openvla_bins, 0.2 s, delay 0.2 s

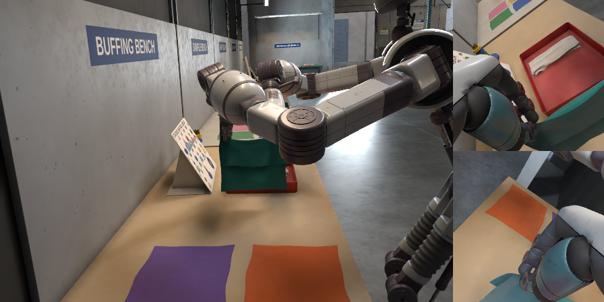R 186 -57 1466, 6 97 25, -10 25 -96, 0, tips 21 51 152, 30 67 154, 6 65 153. L -1 -53 1483, 4 97 24, -10 25 -96, 0, tips 22 -51 151, 30 -69 154, 6 -66 152. Base. Camera 586, -5 -97 -24

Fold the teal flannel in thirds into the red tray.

128 128 128 128 128 128 0 128 128 128 128 128 128 128 128 128 129 128 128 128 128 128 0 128 128 128 128 128 128 128 128 128 128 128 128
